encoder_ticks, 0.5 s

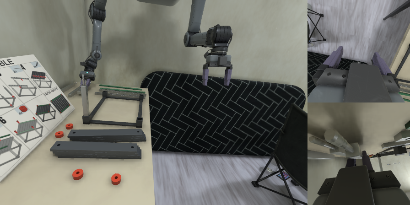R joints -45 26 -17 57 24 37 -141, 52 -437 35, 79 1 -62, -2 100 0, 23. L joints -17 4 7 114 -12 -86 7, 373 312 237, 20 10 -97, 1 -99 -10, 94. Torso joints 692. Base. Camera 992 -23 381, -91 8 -40, 4 99 12
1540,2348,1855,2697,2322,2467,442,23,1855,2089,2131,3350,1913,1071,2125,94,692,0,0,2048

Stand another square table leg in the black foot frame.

1528,2355,1856,2718,2326,2459,444,0,1854,2089,2130,3350,1913,1072,2126,94,693,0,0,2048
